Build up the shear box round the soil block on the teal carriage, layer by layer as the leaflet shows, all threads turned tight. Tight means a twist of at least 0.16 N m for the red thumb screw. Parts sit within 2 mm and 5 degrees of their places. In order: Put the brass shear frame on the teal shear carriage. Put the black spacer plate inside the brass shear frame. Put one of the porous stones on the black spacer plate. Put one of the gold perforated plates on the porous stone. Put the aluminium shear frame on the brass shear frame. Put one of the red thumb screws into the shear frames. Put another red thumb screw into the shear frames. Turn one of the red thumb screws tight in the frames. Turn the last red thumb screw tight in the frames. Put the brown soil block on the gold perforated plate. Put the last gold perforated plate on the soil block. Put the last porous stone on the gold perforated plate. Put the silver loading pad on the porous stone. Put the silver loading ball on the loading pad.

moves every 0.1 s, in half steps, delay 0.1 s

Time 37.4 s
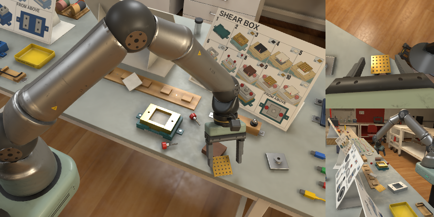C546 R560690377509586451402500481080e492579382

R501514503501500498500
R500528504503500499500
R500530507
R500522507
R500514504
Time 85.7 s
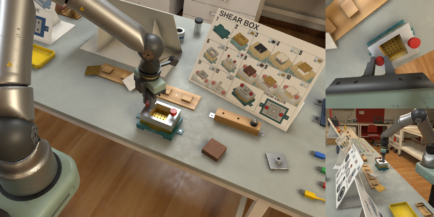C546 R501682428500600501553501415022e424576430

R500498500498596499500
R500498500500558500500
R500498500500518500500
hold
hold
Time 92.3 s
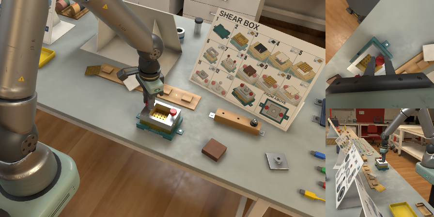C546 R501681428500600500464500593022e445557401

R503500502501606498500
R503500499498606499500
R503500499498604499500
R503500499498604499500
R503498499498604499500e472516537
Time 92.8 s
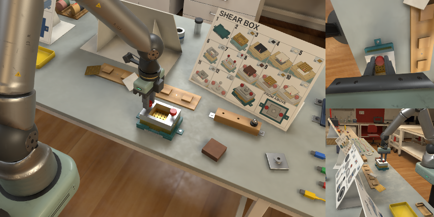C546 R501681428499600500561500580022e440560407

R503498499498604499500
R503498499498604499500
R503498499498606499500
R503498499498606499500
R501498498498604499500
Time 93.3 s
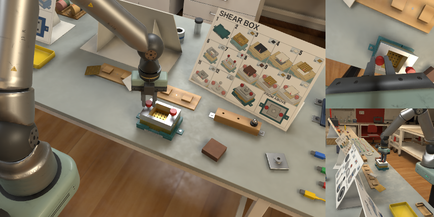C546 R501681428500600500600500490022e433565417

R500498500498604499500e469534542
R500498500498604499500e465546551
R500498500498604499500
R500498500498604499500
R500498500500596500500
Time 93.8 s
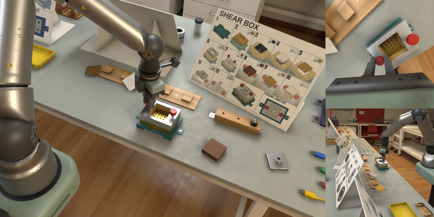C546 R501682428500600500544500410022e425575429

R500498500500560500500e485528524
hold
hold
hold
R500498500498498499511
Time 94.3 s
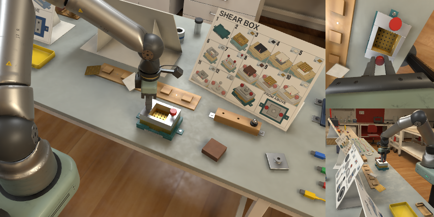C546 R501682428500600500499500400022e422580434

R500498500500490500500
R500500500500454500500
R501502498500416500500
R500500500500400500500
R500498500500396500500
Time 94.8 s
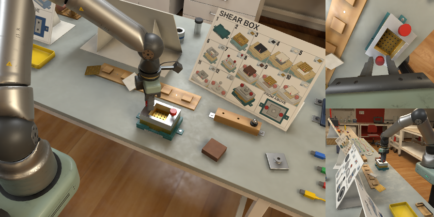C546 R501681428500600500534500406033e424576430

R500500500500396500500
R500500500500396500500
R500500500500394500500
R500498500500394500500
R500500500500396500500
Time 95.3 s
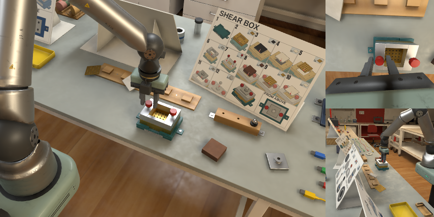C546 R501681428500600500599500490033e432565417

R500500500500396500500
R500500500500396500500e524482470
R500498500499394502500
R500500500499394502500
R501500498502396501500
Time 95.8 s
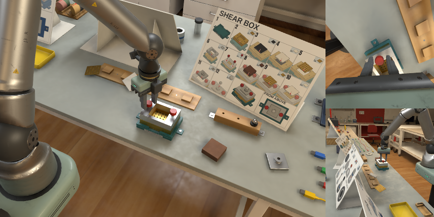C546 R501681429500600499561500579033e439560408

R500500500502396501500
R500500500500396500500
R500500500500396500500
R498500499500394500500
R500498500500396500500
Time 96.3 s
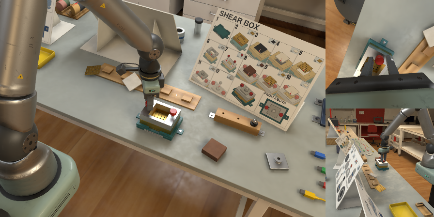C546 R501681428500600500474500597033e445557402

R500500500500396500500
R500500500500394500500e512498484
R500500500500394500500
R500500500500396500500
R501500498500396500500
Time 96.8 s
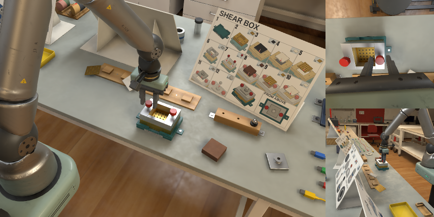C546 R501681428500600500402500518033e450556395

R500500500500394500500
R499500502500396500500
R500500500500396500500
R500500500500396500500
R500500500500394500500
